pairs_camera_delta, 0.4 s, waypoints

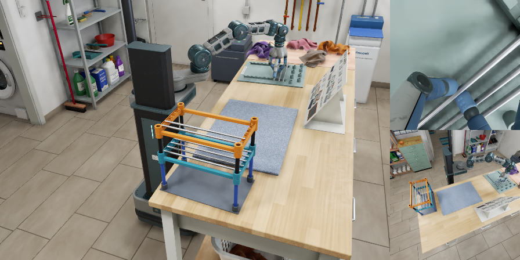R 526 -386 2206, 4 84 54, 95 15 -29, 2, tips 0 -8 156, 118 0 143, 0 13 156, -118 0 143. Base. Camera 1812, -4 -84 -55

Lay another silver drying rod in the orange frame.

position x=-11 y=-20 z=-32 rotation rx=+0.1 ry=+2.7 rz=+1.7 grip=-2 thumb thumb_x=+0 thumb_y=+13 thumb_z=-8 index index_x=-6 index_y=+0 index_z=+4 middle middle_x=+0 middle_y=-21 middle_z=-13 ring ring_x=+7 ring_y=+0 ring_z=+5 | base forward=+0 left=+0 turn_left=+0.0
